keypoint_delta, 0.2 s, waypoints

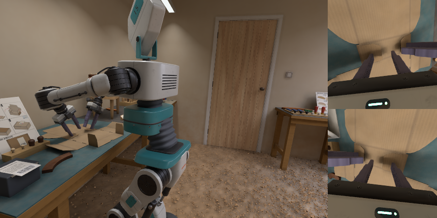R -524 396 1203, -20 88 -43, 35 48 81, 60. L -569 396 1098, 19 88 43, 36 -47 81, 60. Base. Camera 434, 1 20 98, 100 -5 0

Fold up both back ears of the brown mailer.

R497474494509518518509501516 L503474506492517482493501485 B500500500
